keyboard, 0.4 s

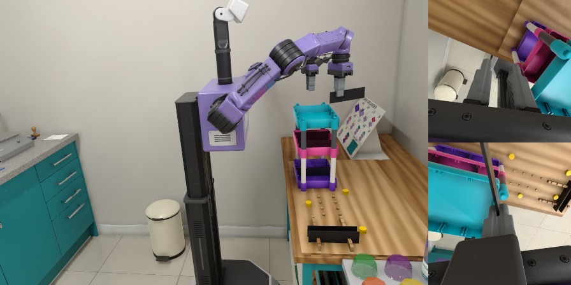R 477 289 1280, 0 100 0, 27 0 -96, 2. L 468 333 1650, 0 100 -1, 9 -1 -100, 25. Base. Camera 1550, -3 33 94, 100 9 0

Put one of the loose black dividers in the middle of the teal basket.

R> a43 r56 w62 e11 x2
